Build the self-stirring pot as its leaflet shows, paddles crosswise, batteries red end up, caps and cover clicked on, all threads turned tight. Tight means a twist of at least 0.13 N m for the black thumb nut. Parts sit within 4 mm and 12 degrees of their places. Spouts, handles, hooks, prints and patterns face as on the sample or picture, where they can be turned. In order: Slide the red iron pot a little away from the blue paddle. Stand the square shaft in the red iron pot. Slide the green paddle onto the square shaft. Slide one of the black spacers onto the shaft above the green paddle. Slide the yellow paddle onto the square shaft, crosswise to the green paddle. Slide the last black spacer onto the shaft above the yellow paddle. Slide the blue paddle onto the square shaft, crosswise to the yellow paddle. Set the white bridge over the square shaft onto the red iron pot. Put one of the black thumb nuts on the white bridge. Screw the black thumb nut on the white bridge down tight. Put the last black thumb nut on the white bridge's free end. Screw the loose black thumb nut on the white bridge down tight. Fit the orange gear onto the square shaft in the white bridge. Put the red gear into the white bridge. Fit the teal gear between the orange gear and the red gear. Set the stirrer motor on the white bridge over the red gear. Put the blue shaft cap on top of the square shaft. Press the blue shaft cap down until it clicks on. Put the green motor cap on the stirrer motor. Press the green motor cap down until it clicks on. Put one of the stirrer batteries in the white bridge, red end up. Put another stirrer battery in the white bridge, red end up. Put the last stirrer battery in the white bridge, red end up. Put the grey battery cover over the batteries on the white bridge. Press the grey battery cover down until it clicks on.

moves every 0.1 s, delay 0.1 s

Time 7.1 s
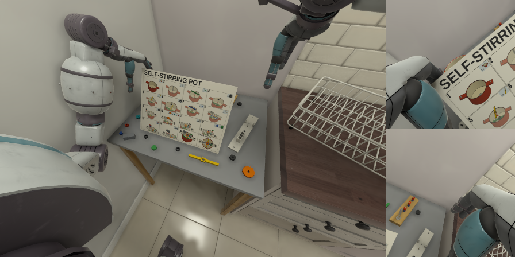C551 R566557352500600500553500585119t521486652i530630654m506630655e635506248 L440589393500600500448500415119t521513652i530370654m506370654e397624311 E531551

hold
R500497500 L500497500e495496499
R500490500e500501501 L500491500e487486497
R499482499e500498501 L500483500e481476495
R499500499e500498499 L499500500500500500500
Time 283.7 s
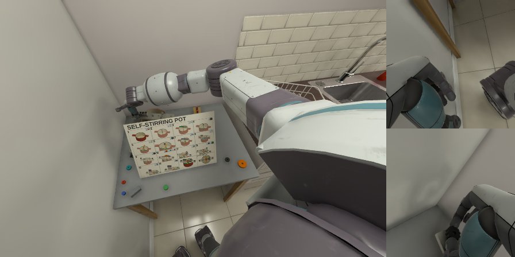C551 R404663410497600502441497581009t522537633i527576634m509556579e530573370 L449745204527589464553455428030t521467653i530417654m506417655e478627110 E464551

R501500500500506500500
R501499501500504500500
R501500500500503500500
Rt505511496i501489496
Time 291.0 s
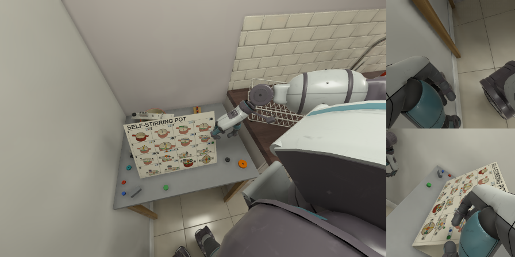C551 R539639344497600499402497482019t524531634i526585635m509554593e657543304 L449744204527589464553455428030t521467653i530417654m506417655e478627110 E464551

R519552493e497503507
R518549493
R516543494
R513533495
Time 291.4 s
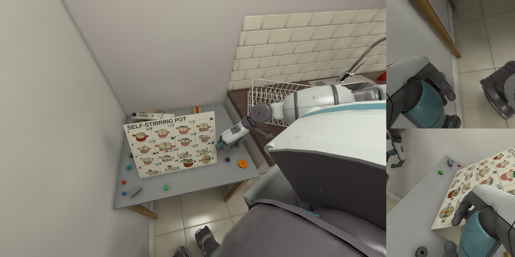C551 R547661341497600499402497482019t524531634i526585635m509554593e655543307 L449744204527589463553455428030t521467653i530417654m506417655e478627110 E464551

R508522496
R504511498
hold
hold
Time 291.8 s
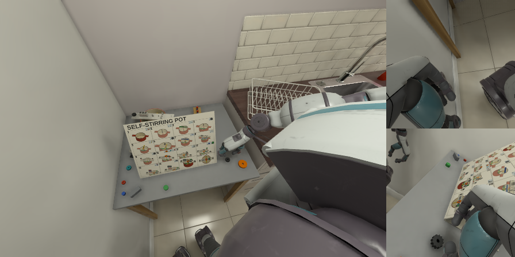C551 R551671339497600499402497482019t524531634i526585635m509554593e654544310 L449744204527589463553455428030t521467653i530417654m506417655e478627110 E464551

hold
hold
R500506499
R501513497e494499511
R501520496e490498518
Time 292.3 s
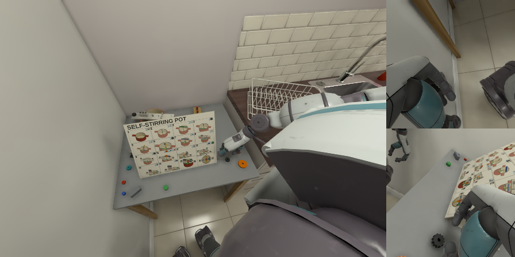C551 R551673339497600499402497481019t524531634i526585635m509554593e653544311 L449744204527589464553455428030t521467653i530417654m506417655e478627110 E464551

R501523496501500500500e488500520
R500523497
R499517500
R500513499
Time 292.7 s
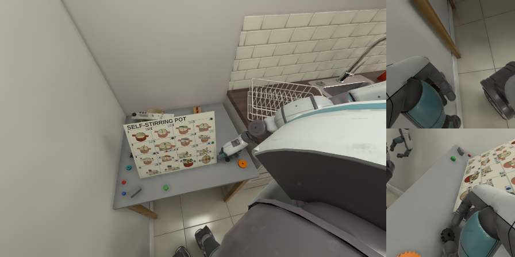C551 R551682338497600500402497481019t524531634i526585635m509554593e649545319 L449744205527589464553455428030t521467653i530417654m506417655e478627110 E464551

R501509500
R500504500
hold
hold
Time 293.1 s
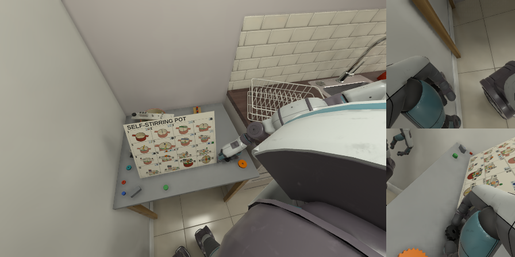C551 R551685338497600500402497481019t524531633i526585635m509554593e647546322 L449745204527589464553455428030t521467653i530417654m506417655e478627110 E464551

hold
Rt500504500i500496500
Rt500505500i500495500
Ri500495500
Rt500503500i501495500
Ri501495500
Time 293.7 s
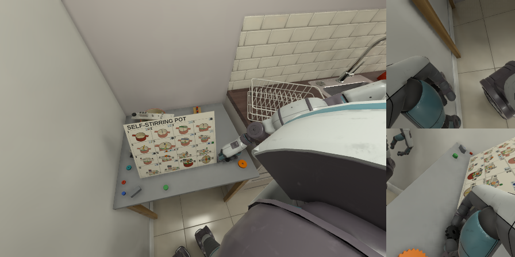C551 R551685337497600500402497481012t524535634i526580635m509554593e647546322 L449745204527589464553455428030t521467653i530417654m506417655e478627110 E464551

Rt500498499i500499499
Rt500501498i500498498m500500498
Rt501504498i501496498m500499496
R500496500t501506498i501495498
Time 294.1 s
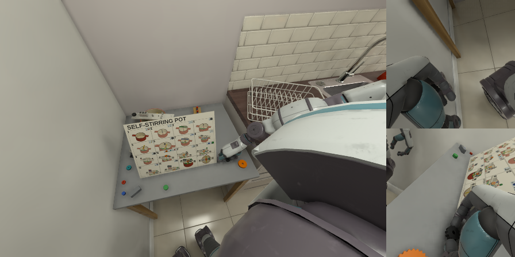C551 R551685337497600500402497481011t524534633i526578635m509554593e647546322 L449745204527589464553455428030t521467653i530417654m506417655e478627110 E464551

R500488500t501506498i501494498m500500496
R500476500t501506498i501494498m500500496
R500464500500502500500m500500496
R500457499499506500500i501494498m500500496
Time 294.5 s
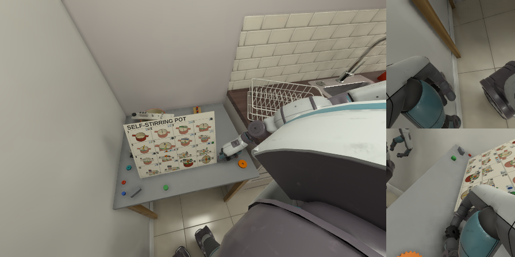C551 R551680337497600500402497481009t524536632i527577635m509553587e649544318 L449745204527589464553455428030t521467653i530417654m506417655e478627110 E464551

R500456499499512500500m500500496
R500460500500517500500
R500464501500519500500m500501497
R499468503500519500500e509482475
